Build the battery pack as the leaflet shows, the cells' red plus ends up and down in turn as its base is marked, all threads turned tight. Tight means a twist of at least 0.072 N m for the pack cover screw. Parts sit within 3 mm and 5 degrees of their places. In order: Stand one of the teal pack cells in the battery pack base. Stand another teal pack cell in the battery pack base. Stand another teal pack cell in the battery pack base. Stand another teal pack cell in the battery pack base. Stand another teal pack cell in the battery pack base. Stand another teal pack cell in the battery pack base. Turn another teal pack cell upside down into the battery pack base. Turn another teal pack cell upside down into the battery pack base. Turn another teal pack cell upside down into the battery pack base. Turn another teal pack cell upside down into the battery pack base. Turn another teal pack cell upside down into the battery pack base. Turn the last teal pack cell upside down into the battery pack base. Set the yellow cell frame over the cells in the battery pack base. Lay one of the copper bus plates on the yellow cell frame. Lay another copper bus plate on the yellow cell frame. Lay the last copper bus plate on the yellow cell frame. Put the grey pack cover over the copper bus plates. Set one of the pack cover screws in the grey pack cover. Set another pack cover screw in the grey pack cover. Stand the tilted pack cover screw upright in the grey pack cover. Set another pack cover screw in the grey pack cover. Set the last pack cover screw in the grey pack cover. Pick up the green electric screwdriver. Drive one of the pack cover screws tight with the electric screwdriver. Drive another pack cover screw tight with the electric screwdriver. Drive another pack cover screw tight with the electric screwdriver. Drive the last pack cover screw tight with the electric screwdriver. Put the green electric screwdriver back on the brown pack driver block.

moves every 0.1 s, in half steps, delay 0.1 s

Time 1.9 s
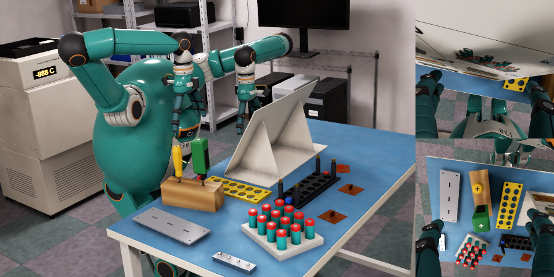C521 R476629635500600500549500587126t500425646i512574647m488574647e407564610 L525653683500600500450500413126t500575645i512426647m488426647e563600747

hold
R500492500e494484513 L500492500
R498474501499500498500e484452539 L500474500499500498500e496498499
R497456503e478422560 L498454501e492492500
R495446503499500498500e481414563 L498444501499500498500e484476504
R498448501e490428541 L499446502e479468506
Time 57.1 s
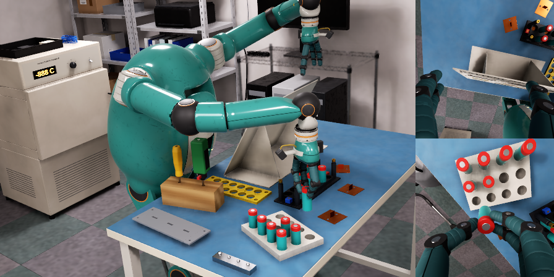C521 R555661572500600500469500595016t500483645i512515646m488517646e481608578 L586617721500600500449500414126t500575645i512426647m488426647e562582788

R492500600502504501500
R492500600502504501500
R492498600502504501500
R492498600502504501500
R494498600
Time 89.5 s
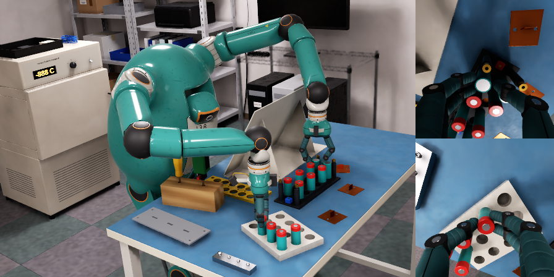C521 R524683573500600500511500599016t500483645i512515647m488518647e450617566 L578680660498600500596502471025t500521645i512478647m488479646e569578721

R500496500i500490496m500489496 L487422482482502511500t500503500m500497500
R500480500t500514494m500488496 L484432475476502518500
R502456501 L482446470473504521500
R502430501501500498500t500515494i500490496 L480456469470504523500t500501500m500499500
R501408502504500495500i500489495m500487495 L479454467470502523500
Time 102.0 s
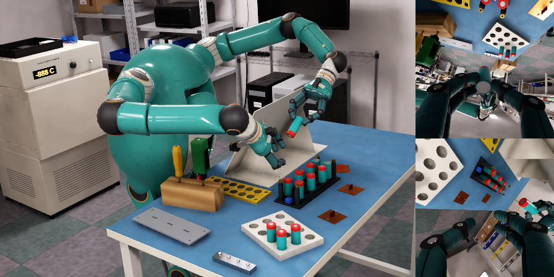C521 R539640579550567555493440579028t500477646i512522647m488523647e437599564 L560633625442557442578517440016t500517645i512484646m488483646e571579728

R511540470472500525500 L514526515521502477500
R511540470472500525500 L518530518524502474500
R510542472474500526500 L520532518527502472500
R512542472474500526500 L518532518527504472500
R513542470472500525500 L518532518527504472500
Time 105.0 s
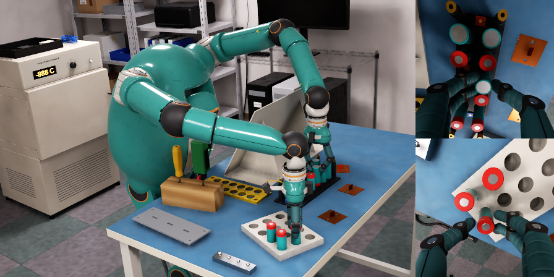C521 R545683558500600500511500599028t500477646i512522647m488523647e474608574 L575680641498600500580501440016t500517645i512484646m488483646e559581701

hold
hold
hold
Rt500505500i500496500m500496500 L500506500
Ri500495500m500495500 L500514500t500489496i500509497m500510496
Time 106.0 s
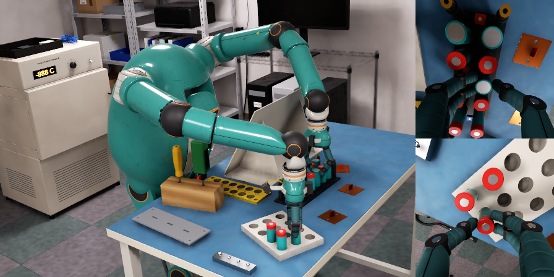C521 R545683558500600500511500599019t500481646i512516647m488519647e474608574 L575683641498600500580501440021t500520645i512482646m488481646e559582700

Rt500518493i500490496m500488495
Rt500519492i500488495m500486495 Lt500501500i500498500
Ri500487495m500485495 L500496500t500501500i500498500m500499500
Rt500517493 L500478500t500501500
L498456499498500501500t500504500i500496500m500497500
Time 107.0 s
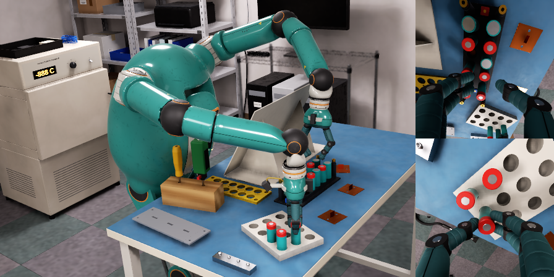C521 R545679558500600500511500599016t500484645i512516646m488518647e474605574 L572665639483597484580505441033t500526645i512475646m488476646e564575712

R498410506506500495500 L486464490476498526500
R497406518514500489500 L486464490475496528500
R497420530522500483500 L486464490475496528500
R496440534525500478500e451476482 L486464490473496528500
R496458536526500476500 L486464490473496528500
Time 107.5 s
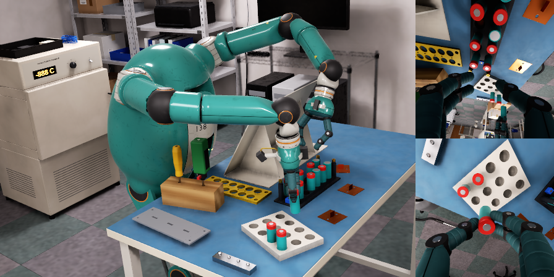C521 R545658563510599512510487599016t500484645i512516646m488518647e467597571 L568655635462586464580511441033t500526645i512475646m488475646e570579722

R493468538528500477500 L486466490476498526500
R495472538528500475500 L486464490476498526500
R495472538528500475500 L486464490473496528500
R495472538528500477500 L486464490473496528500
R495472538528500477500 L484466489476496526500
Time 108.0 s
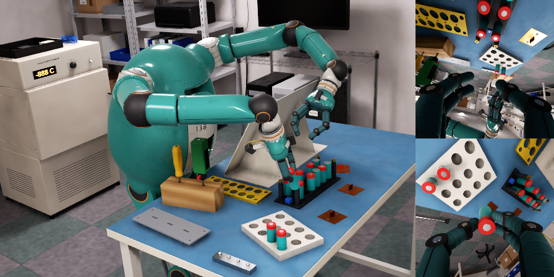C521 R544650574531588535505461592016t500484645i512516646m488518647e453596566 L564645632445563445579517441033t500526645i512475646m488475646e574588733

R496474536528500475500 L485466487475496528500e507536519
R496474536528500475500 L485466487473498528500
R495474538528500475500 L487466488474498526500
R495474540528500477500 L484468489474496526500
R495474538528500477500 L484466489473496528500
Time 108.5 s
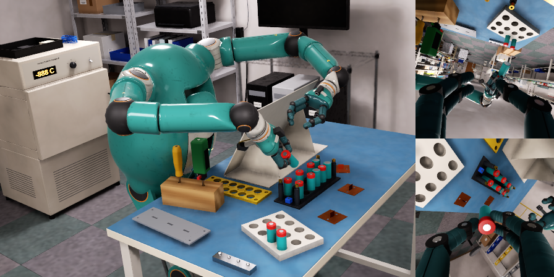C521 R543642585549567555493439579016t500484645i512516646m488518647e442600564 L559634628435533432576522438033t500526645i512475646m488475646e576598738

R497474539526500474500 L485466487475496528500
R495474538526500474500 L485468487476498526500
R495474540528500477500 L486474490479498521500
R496476541528500475500 L492482493485498514500
R497476539528500475500 L497490497
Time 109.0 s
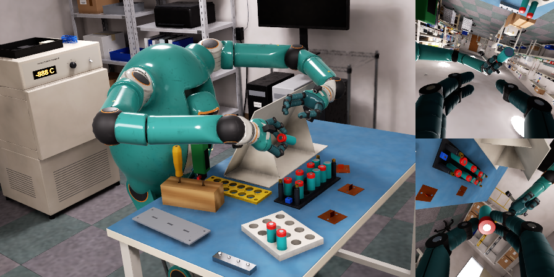C521 R542634597562538569478425562016t500484645i512516646m488518647e433606564 L556625625433503426572525435033t500526645i512475646m488475646e577611740

R497476539528500477500 L498498499497500503500
R496476541526500476500 L498500499499500502500
R497476539526500476500
R497480530520500481500
R498488522514500487500
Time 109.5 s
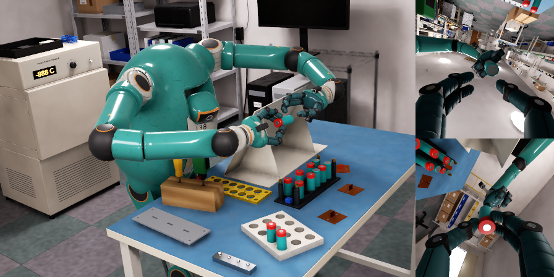C521 R541626608567505574460418542016t500484645i512516646m488518647e428619565 L555624625433500426572526435033t500526645i512475646m488475646e576613740

R499494512509500492500
hold
R500500500
hold
hold
L495504490498500501500
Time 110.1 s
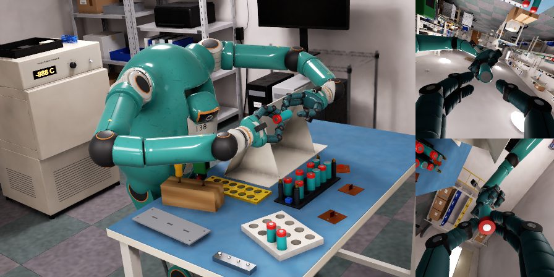C521 R541625609567500574457418539016t500484645i512516646m488518647e427621566 L555625625433500426572526435033t500526645i512475646m488475646e576613740

L489506482495502503500
Rt500516494m500484494 L487506480497502503500t500496499i500503499m500503499
L487502482t500498500i500502500m500502500
L486500483t500495499i500503500m500503500
L486500485t500500501i500500501m500500501
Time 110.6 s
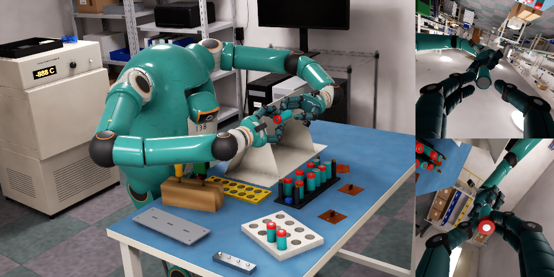C521 R541625609567500574457418539016t500483646i512516646m488518647e427621566 L552625620432497426571525434028t500523645i512477646m488478646e575616735

L490500491
hold
Lt500501500
Lt500495500i500505500m500505500
Lt500494500m500506500
Lt500494500i500506500m500506500
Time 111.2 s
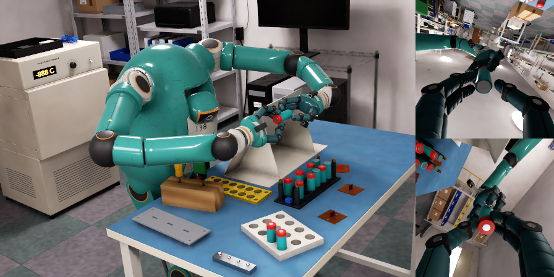C521 R541625609567500574457418539016t500483646i512516646m488518647e427621566 L551625619432497426571525434025t500521646i512479647m488479647e575616734

Lt500494500i500506500m500506500
Lt500499500i500506500m500501500
Lt500493497i500505498m500505498
Lt500486494i500509496m500510496
hold
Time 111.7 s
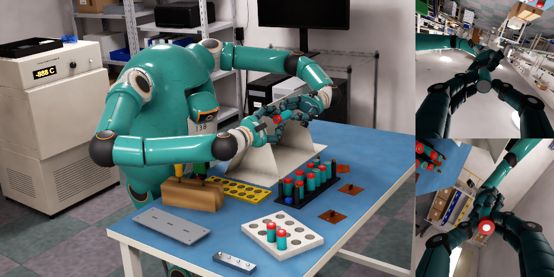C521 R541625609567500574457418539016t500483646i512516646m488518647e427621566 L551625619432497426571525434019t500519646i512483648m488483647e575616734

Rt500512495i500491497m500488496
Rt500504499i500497499m500496499
Rt500499500i500501500m500501500
Rt500498500i500502500m500502500
Rt500497500i500503500m500503500
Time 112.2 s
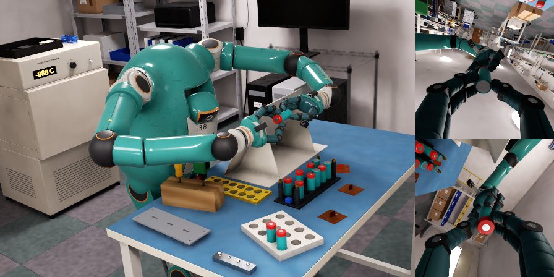C521 R541625609567500574457418539020t500481646i512517646m488519647e427621566 L551625619432497426571525434017t500517646i512483647m488483647e575616734

Rt500497500i500504500m500504500
Rt500495499i500505500
Rt500497499
Ri500502500
hold
R499500498m500500499 L501500502
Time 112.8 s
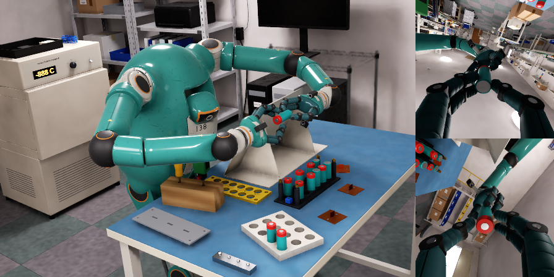C521 R541625609567500574457418539029t500476645i512522646m488523647e427621566 L551625619432497426571526434017t500517646i512483647m488483647e575616734

R489502486497500503500 L513500514
R481508474492500506500 L523504528503500497500
R482518468485500514500 L524512532514500489500
R489526466477500520500 L521518529523498484500
R494530465474498524500 L516520525526496481500e507432519
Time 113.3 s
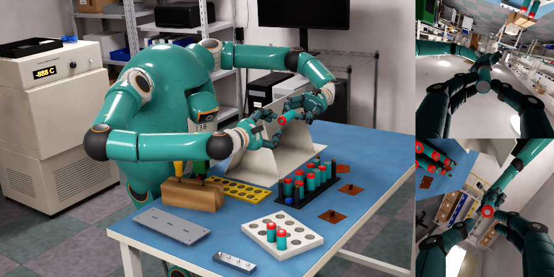C521 R538629602566514573465419548029t500476645i512522646m488523646e425614565 L556628625433509426573526437017t500517646i512483647m488483647e577610740

R494532465474498524500 L510522522529496479500e503430511
R494530465472500525500 L509522519531498478500
R494530465472500525500 L509522519530498477500
R493532467472500525500 L509524519530496477500
R492530469474500524500 L508522517529496479500
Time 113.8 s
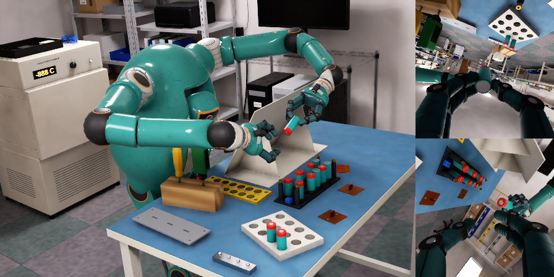C521 R536638594560544567481426565029t500476645i512522646m488523646e427606565 L558635630440539430580527446017t500517646i512483647m488483647e577596742

R495516480483500514500 L505510510518498487500
hold
hold
hold
R500500500
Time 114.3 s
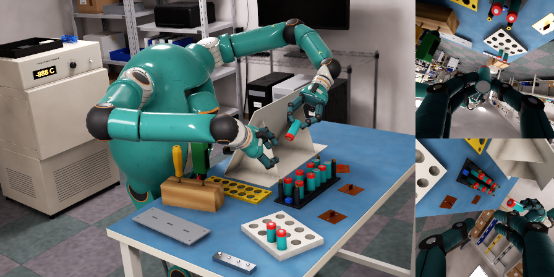C521 R535641590556555562487432572029t500476645i512522646m488523646e429602564 L559637632444551434583526450017t500517646i512483647m488483647e575588741

hold
R500500500 L498500499
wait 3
Le499488496
L498498499e493470490
Le490460485
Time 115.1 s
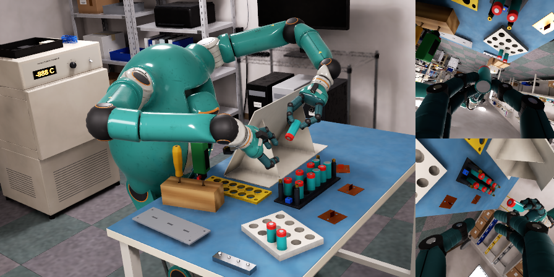C521 R535641590556555562487432572029t500476645i512522646m488523646e429603564 L559638632444551434583527450017t500517646i512483647m488483647e575585740

Le487456482
Le486462477
Le484460477
Le483460474
L500502500500502500500e481464472
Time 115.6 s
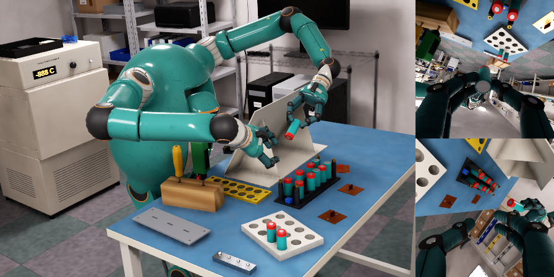C521 R535641590556555562487432572029t500476645i512522646m488523646e429603564 L559638632444551434583527450017t500517646i512483647m488483647e571574734

Le479464471
L500498500e482472476
Le491486489
hold
hold
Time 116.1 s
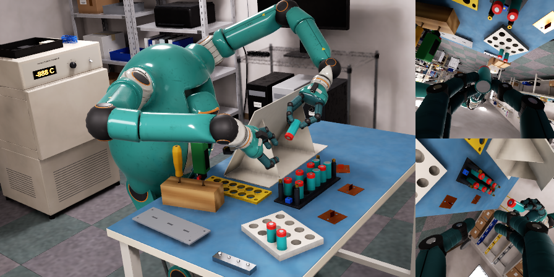C521 R535641590556555562487432572029t500476645i512522646m488523646e429602564 L559637632444551435582526450017t500517646i512483647m488483647e567568729

hold
R498514487488500511500 L503504503506498493500e497494503
R494528471477500520500 L504510507512498489500
R493532467474502526500 L505510510514498487500e494486500
R492536469474500526500 L505516510518498489500e496490501
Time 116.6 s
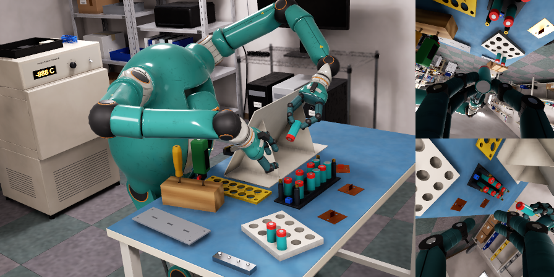C521 R534645586550567556493439579029t500476645i512522646m488523646e431601564 L560639633447557437584524452017t500517646i512483647m488483647e566566729

R495532467472500525500 L507518512521496485500e491482495
R496530465472500525500 L506520514526496481500e483474487
R493532467472500525500 L508524517530496477500e478472481
R493532467472500523500 L508522517530498477500e476472476
R494534469472500523500 L507526519530498477500e477478470
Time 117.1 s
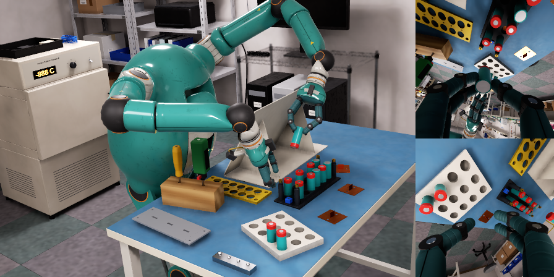C521 R532656575530589533506464593029t500476645i512522646m488523646e441598565 L562646638462580453590519460017t500517646i512483647m488483647e562560725

R494536469474500526500 L508526517530496477500e476480468
R496532470474500526500 L508524517530496477500e475482466
R495536467472500523500 L508524517530496477500e474486461
R494546469472500523500 L508526517530496477500e477494458
R496550470475500522500 L508524515530496477500e476496460
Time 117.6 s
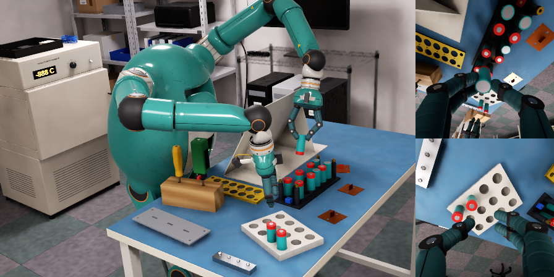C521 R530665567510599512511487599029t500476645i512522646m488523646e449598565 L565653643480595475594510467017t500517646i512483647m488483647e557556718

R497554480481500515500 L506530516531496480500e476502455
R498548491490500507500 L506534514529496479500e476508453
R497528495 L505534512522498483500e485514460
R498510499499500502500 L502532509514498489500e497518476
L501522504e501512488
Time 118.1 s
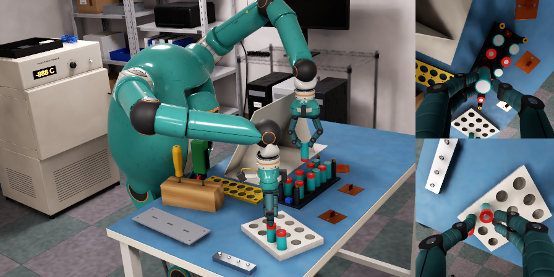C521 R529676562500600500512500599029t500476645i512522646m488523646e456602567 L567662648498600498596501471017t500517646i512483647m488483647e551558707

R502496501 L502504501502500499500t500488495i500510496e499504496
Le502504499
hold
R499504502 L498504499
R499510502 L500516500499500502500e513516504
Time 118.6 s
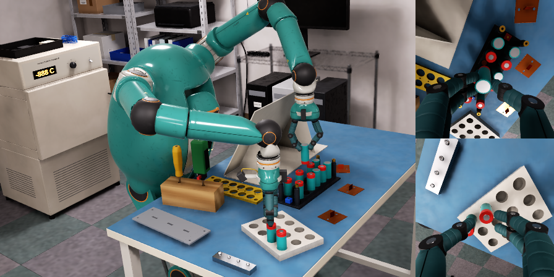C521 R529676563500600500511500599029t500476645i512522646m488523646e457602567 L567663648499600500596501471017t500517645i512483646m488483647e552560705

R500516500 L502534501499500504500e526532505
R502522501 L502546499e529542502
R502524501 L501552498e525544499
R500520500 L500546500
R498518499 L499542502
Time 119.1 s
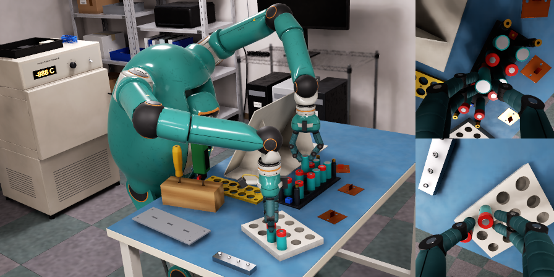C521 R530681563500600500511500599029t500476645i512522646m488523646e458604567 L567674648498600500596502471017t500517645i512483646m488483647e557568706

R498512499 L500528500
L500518500
L500512500
L500510500
L500506500
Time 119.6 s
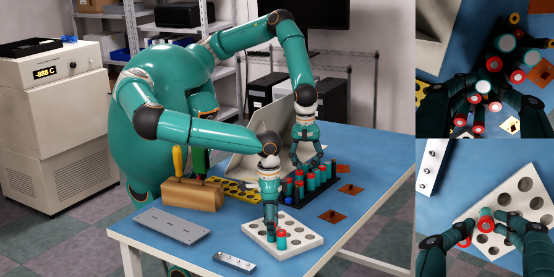C521 R530683563500600500511500599029t500476645i512522646m488523646e458605567 L567680648498600500596502471017t500517645i512483646m488483647e558573704

hold
hold
hold
Rt500504500i500495500m500496500 L500506500
L500512500t500491497i500507498m500507498
Rt500504500i500495500m500496500 L500510500t500497499i500502499m500502499
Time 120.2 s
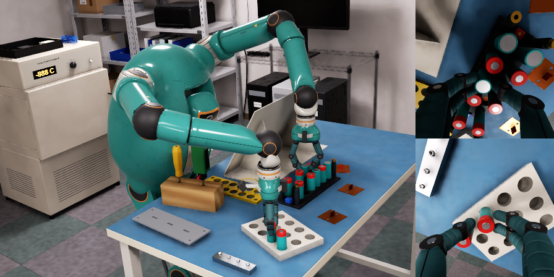C521 R530683563500600500511500599025t500478645i512520647m488521646e458605567 L567682648498600500596502471017t500517645i512483646m488483647e558574703

Rt500504500i500495500m500496500 Lt500501500i500499500m500499500
Rt500504500i500495500m500496500 Lt500502500i500498500m500498500
Rt500499500i500500499m500499500 Lt500503500i500497500m500497500
Rt500505498i500496498m500496499 Lt500504500i500496500m500496500
Rt500512495i500491496m500492497 Li500497500
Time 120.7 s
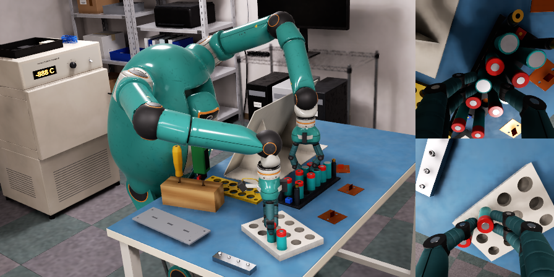C521 R530683563500600500511500599020t500480645i512516646m488518647e458605567 L567683648498600500596502471024t500521646i512479647m488480647e558575703

Rt500518493i500487496m500488496 Li500499500
Rt500516494i500488496 L500496500
Ri500488496m500487495 L500478500
Rt500515494 L501456498498500501500t500503500i500498500m500497500
L500434494490500505500
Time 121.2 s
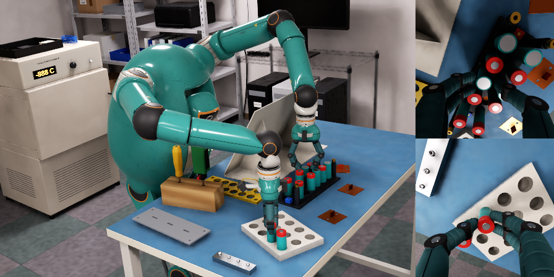C521 R530683563500600500511500599016t500483645i512515646m488517646e458605567 L567679648498600499596502471028t500523646i512478647m488478647e558573704

R500496500 L498424491481502509500i500498500
R502478501 L498430487473504513500
R502456501 L496446484468504516500
R501430502502500499500 L497454482466502515500
R503410505505500497500 L499456483466502515500
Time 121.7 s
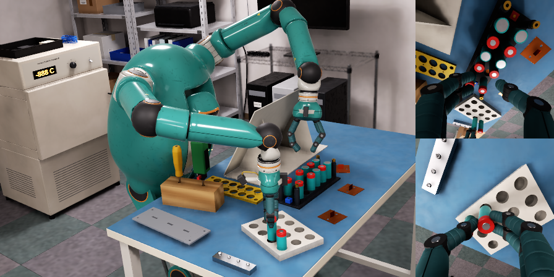C521 R530674563500600501511499599016t500483645i512515646m488517646e456601567 L566660643486596474595505468033t500526646i512476647m488475647e564566721

R507404512515500492500 L497456482466504515500
R510414522524500488500 L497456482466504517500
R513436527527500485500 L497458482466504515500
R517450528530500482500e484490497 L497458482466502515500
R517460528532500482500 L495456480466502515500
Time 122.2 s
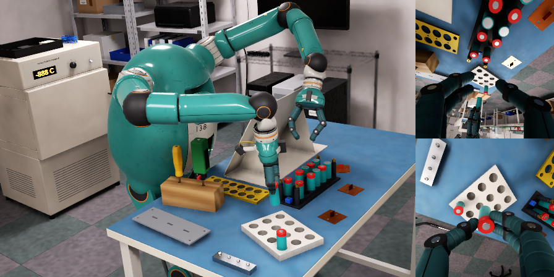C521 R533653569512597522510477597016t500483645i512515646m488517646e452595566 L565648637472580447593508463033t500526646i512476647m488475647e571573737

R515462527530502482500 L497458480466504515500
R514466529531502480500 L497458482466504517500
R514466529533500480500 L497458482466502517500
R516466530532500482500 L497458480466502515500
R516466530532500482500 L497458480466504515500
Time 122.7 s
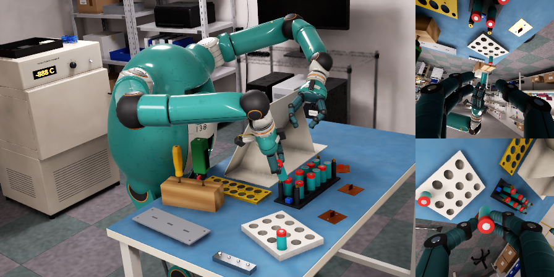C521 R537644577527585546505451587016t500483645i512515646m488517646e449597565 L564636632461557428590509458033t500526646i512476647m488475647e575584745

R516466530530500482500 L495458480466504515500
R516468530530500482500 L495458480466504515500
R516466530530500482500 L495458480466504515500
R516466530533500480500 L496460478466502517500
R516466530533500480500 L496458478464502517500
